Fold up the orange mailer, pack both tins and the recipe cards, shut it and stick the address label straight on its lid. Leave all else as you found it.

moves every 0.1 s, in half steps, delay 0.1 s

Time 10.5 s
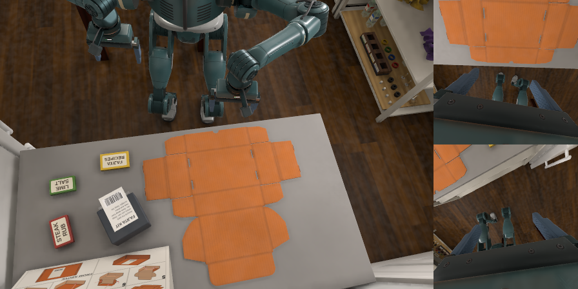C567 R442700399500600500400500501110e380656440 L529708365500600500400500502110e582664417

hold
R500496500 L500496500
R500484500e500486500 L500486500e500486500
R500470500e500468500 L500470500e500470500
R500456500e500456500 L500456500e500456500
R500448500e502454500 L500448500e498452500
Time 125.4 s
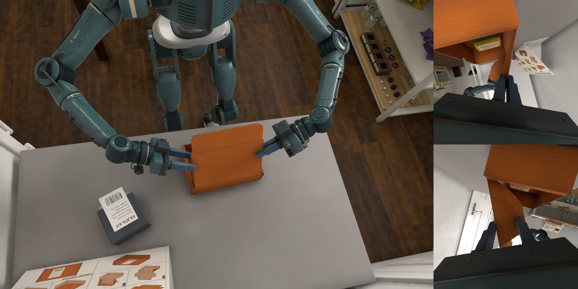C567 R502723329593536498481553583044e398698383 L549720335416536459518447417005e617703430

R496524520463502492500 L495526522463500492500
R496526518463500492500 L497526522461500491500
R497524516465500493500 L498526520465500493500
R499516510477500494500 L498518512478500495500
L499510504492500498500
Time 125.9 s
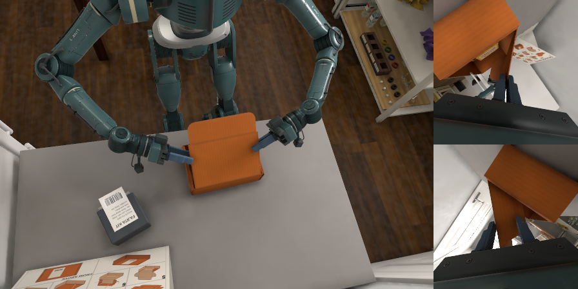C567 R501729333596527488486576563044e395704392 L548725341418527449514424437005e617710440

hold
hold
R474490489503498503500
R449478481508498509505
R458460480520506521500
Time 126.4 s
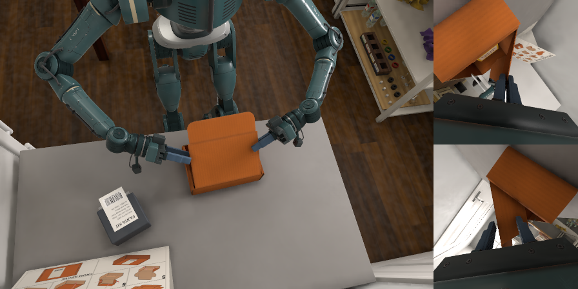C567 R496727331595530490483575564048e393701392 L548725341419528449513423437005e617710440

R489446488532514531505
R509438492532516536500
R512442495528510537500
R515454501515494532500
R521466507500478525500e536476455
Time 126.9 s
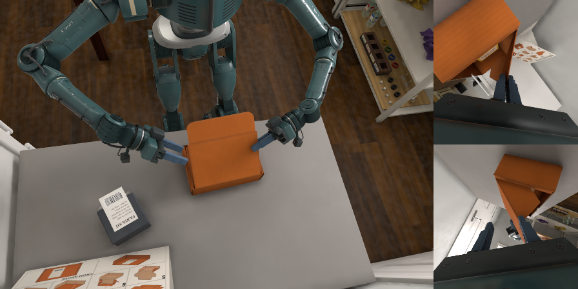C567 R496713329580559493469552580053e394686382 L548725341419528449513423437005e617710439

R525480512488464517500
R527484513481454513503
R529490516476446509500
R529490516472442508500
R528494518472440508500
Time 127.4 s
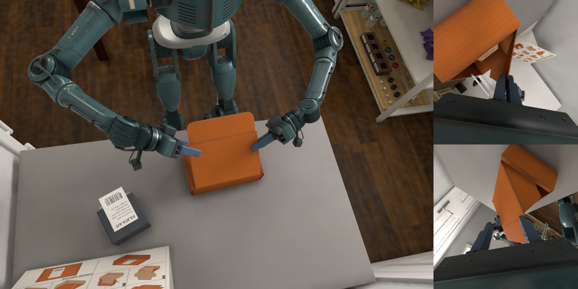C567 R503708333571569514435558549056e405685371 L548725341419528449513423437005e617710440

R529494516472442508500
R529496516473442506500
R527494515471440505500
R525496514472440508500
R525494514472442508500e557476472
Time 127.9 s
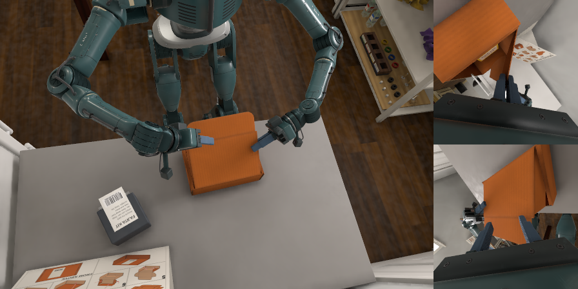C567 R510707337552580531419558488056e420683363 L548725341419528449513423437005e617710440

R525494512473442506500e556476476
R525494512471440505503e555478480
R526496511470440507500e559476481
R526496511470442507500e556474484
R525496508472442508500e554476488
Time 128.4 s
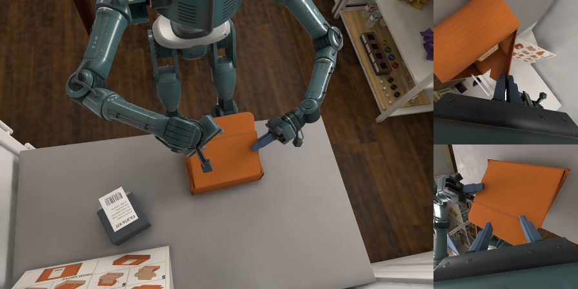C567 R516705340532589532435545439059e435676358 L548725341419528449513423437005e617710440

R525496508473440506500e554476490
R527494507473440506500e551474493
R525494506471442505500
R525494506470442507500
R527492507470440507500
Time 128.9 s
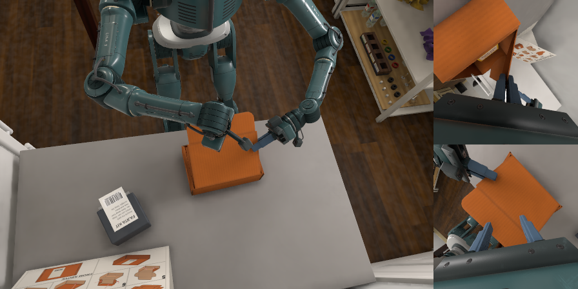C567 R522703342511597520476523405059e448670356 L548725341419528449513423437005e617710440

R529494507473442506500
R529496507475444506500e533468502 Le499502497
R532502511477452505500e528464503
R536508518482462505500e530472504
R541522528489478503500
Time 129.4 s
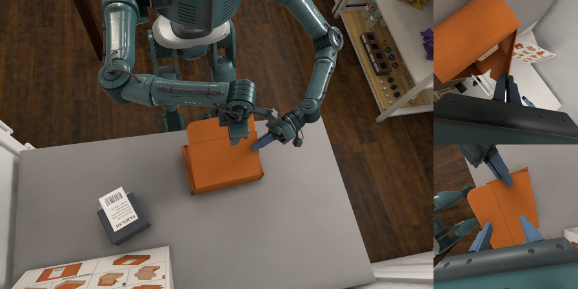C567 R530703344500600502522502402059e457663357 L548725341419528449513423437005e617710439

R543530535
R527526526500498500500
R511510510
hold
hold
R499516508501500498503 L503500499499494502500
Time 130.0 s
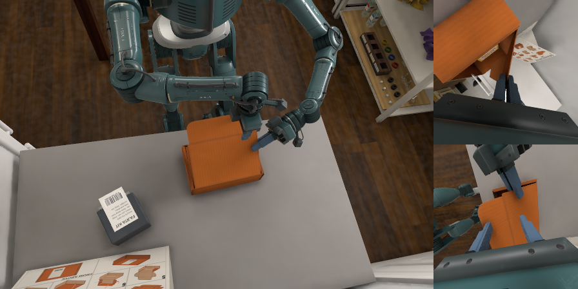C567 R536707349500600500526500403059e462664357 L548725341418528449513423437005e617710440

R496532518501500498504 L500500500499492502500
R496544520 L500498500499492502500
R498546512500502500504
R499550502494502498500
R502550494488502498504 L499496497499498502500
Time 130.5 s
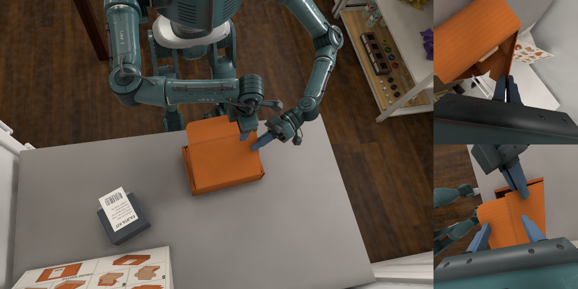C567 R535716352500600500526500403067e460670357 L548726341420527446515423438005e617710441

R505546485478502495500 L498498499497498501500
R507542479471500493500 L498498499496498501500
R508532475465500491497 L497500501496498501500
R506522475461502489491e488496498 L495500503494500500500
R505514478459502489500 L494502504494500500500
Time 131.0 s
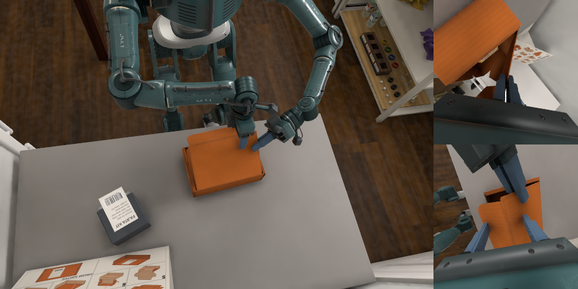C567 R537725348506597478526477406065e458672357 L548726341421527444515421441005e617710442

R504510482459502489494 L493506508490502499500
R503516490463502490496 L494512513482502498500
R501520496467502491500 L493520515474502496500
R498528506475500492500 L493526516468502494500
R497530510483500494500 L491528516466504493500
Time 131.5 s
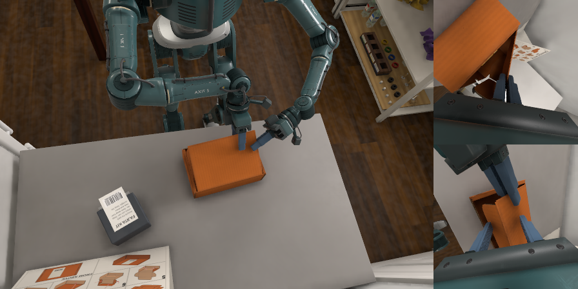C567 R537730347513585449522447418059e457674357 L548729343423521440512412454005e614716447

R498522506 L492522512478502497500
R500506500 L496510507
R501498496498502499497
R499498496498502499497
hold
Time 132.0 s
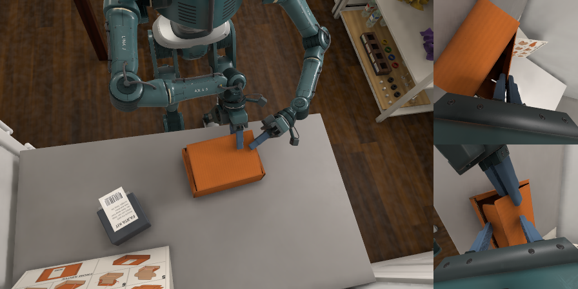C567 R537734349514582445521443420057e457676357 L547732344423516438509407465005e611720450

hold
R497498510504498501511
R493498523510496503521
R491500533512494502500
R491500533512494502500 L497502501499502502512
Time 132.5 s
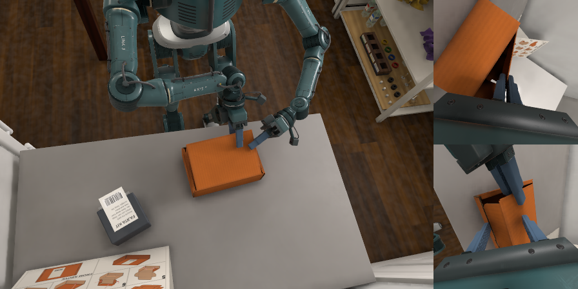C567 R536734353515585450524448418077e456676357 L547732344423516439509407465005e612720450

R494500519508496502500
R498500508
R499502502 L500500500
L504500501
L525498506
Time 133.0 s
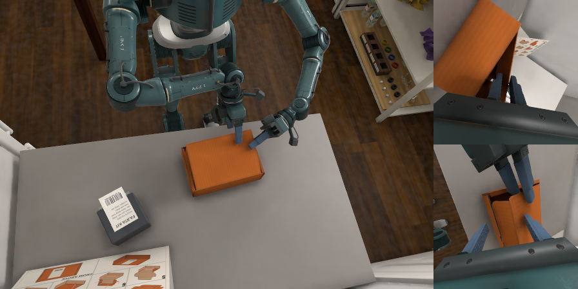C567 R535733355515587453526451417078e456676357 L547732345422515439509407465017e611721450

L550494514
R500502500502500501500 L563492519
R499504502504500501500 L563490520e524480529
R498510506508500502500 L563478519
R498516508511500504500 L560468517
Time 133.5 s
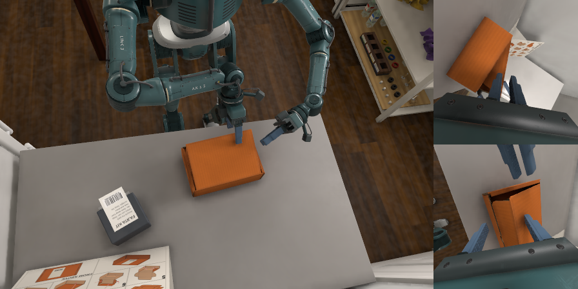C567 R535734356514588455527453416078e456676357 L562729349422515439509407465017e616717457

R498524512519500506500 L538474512
R498532514523500506500 L517488506
R498536514525500506500
R497532510523500506500
R498526506515500505500
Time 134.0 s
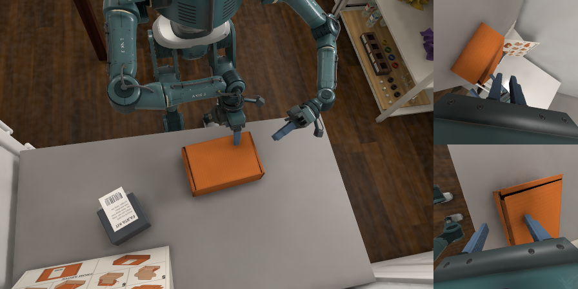C567 R534742359509596472528471409078e455681358 L567726351422515439509407465017e619714459

R499522502508500502500
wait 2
R500504500
hold
R500500500 L500500500499502497500
R496476499e495482496 L500498500492516485500
